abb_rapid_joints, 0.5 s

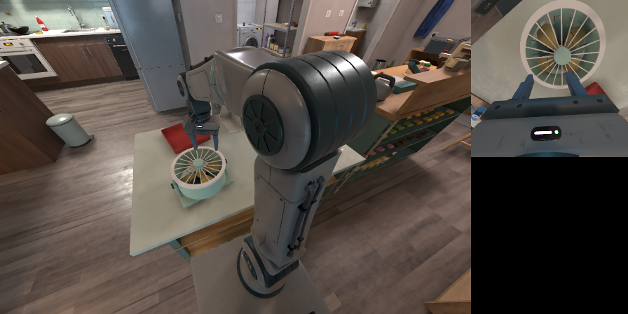R joints -5 1 4 110 -1 69 34, 443 57 204, 0 -1 -100, 42 91 0, 66. Torso joints 387. Base. Head -22 46. Camera -2 120 599, 64 -26 -72, -38 -93 0
MoveAbsJ [-4.5,1.3,4.2,109.5,-0.5,69.1,33.9], vmax, fine, tool0;
g_MoveTo 66.4;
Set_torso [386.9];
Set_base [0.0,0.0,0.0];
Set_head [-22.3,46.1];

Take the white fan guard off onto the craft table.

MoveAbsJ [-7.9,2.6,6.8,109.8,-0.6,67.4,57.7], vmax, fine, tool0;
